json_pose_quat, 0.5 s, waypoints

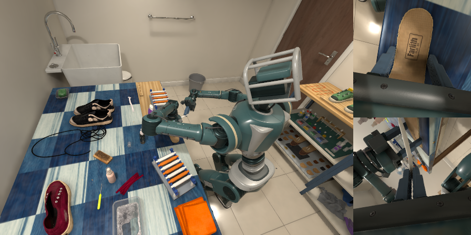R 417 120 819, -60 76 -24, -19 -43 -88, 5. L 361 260 756, -25 6 -97, 23 97 1, 60. Base. Camera -219 695 1594, 57 -45 -69, -54 -84 10
{"right": {"position": [0.417, 0.120, 0.819], "rotation": [0.525, -0.782, -0.094, 0.323], "gripper": 0.005}, "left": {"position": [0.361, 0.260, 0.756], "rotation": [0.128, -0.114, -0.985, -0.017], "gripper": 0.060}, "base": [0.000, 0.000, 0.000]}

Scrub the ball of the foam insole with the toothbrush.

{"right": {"position": [0.413, 0.109, 0.816], "rotation": [0.525, -0.782, -0.094, 0.324], "gripper": 0.000}, "left": {"position": [0.360, 0.260, 0.756], "gripper": 0.054}}
